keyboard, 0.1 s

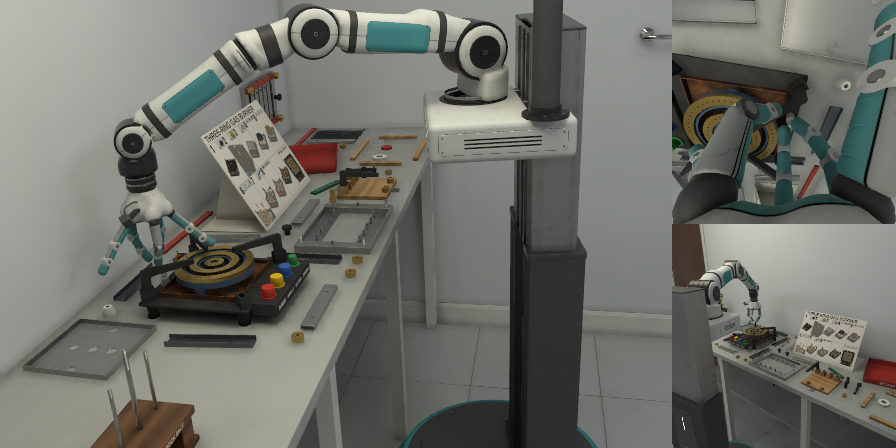R -425 601 1390, 0 100 0, -48 1 88, 19, tips 0 -18 147, 113 -37 129, 10 14 146, -10 14 147, -111 -36 131. Base. Camera 735, -3 37 93, 100 8 0

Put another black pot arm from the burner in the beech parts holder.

> x1
